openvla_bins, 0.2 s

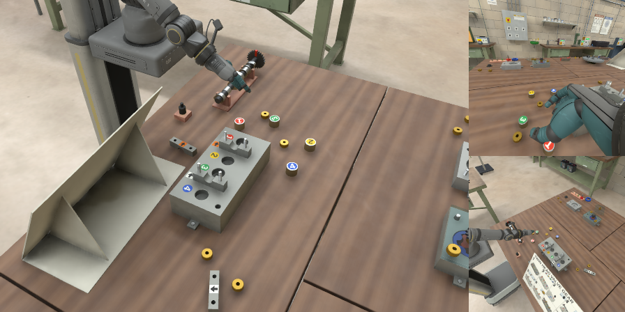R 25 -197 1113, 60 36 72, 40 65 -65, 29, tips 12 10 104, 12 68 105, 5 37 62. Base. Camera 1635, 0 -71 -70

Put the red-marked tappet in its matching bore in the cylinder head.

115 158 141 129 125 124 93 128 128 128 128 128 128 128 128 128 128 128 128
